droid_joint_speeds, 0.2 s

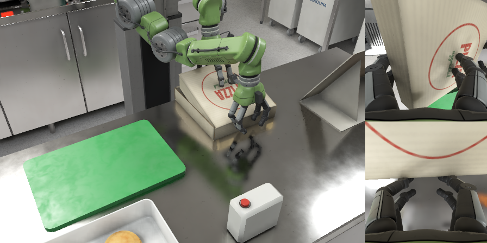R joints -19 30 22 60 131 136 59, 612 -10 48, 9 6 -99, 0 100 7, 48, tips 19 -32 147, 18 32 147, -18 32 146, -18 -32 146. L joints -38 -41 80 83 44 -140 -93, 386 11 86, 27 -1 -96, 96 -1 27, 123, tips 18 68 146, 18 -71 145, -18 -71 145, -18 68 147. Torso joints 725. Base. Camera 1278 -630 780, -67 39 -63, 50 87 0

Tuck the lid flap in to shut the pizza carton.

[0.00, -0.01, 0.01, 0.00, -0.01, 0.01, 0.00, 0.63, 0.000, 0.000, 0.000, 0.000, 0.000, 0.000, 0.000, 0.000, 0.000, 0.000, 0.000, 0.000, 0.18, 0.20, 0.14, -0.36, 0.24, -0.14, -0.02, 0.18, 0.000, 0.000, 0.000, 0.000, 0.012, 0.003, 0.000, 0.013, 0.004, 0.000, 0.000, 0.000, 0.000, 0.000, 0.000, 0.00]
